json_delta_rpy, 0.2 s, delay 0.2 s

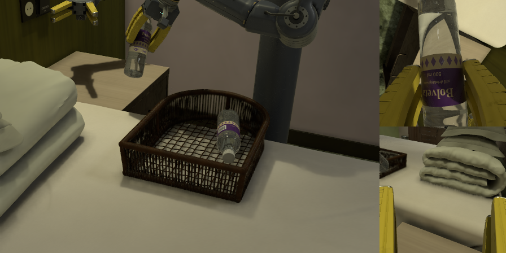R 638 -316 199, 49 87 -7, 87 -49 1, 110. L 537 -1 199, 35 -36 -86, 89 -16 43, 51. Camera 1139 1347 686, -45 -77 -46, -87 48 5

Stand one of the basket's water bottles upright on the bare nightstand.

{"left": {"position": {"x": -3.8, "y": -45.9, "z": -6.9}, "rotation": {"roll": -6.8, "pitch": 3.6, "yaw": 2.6}, "grip": 0.37}}
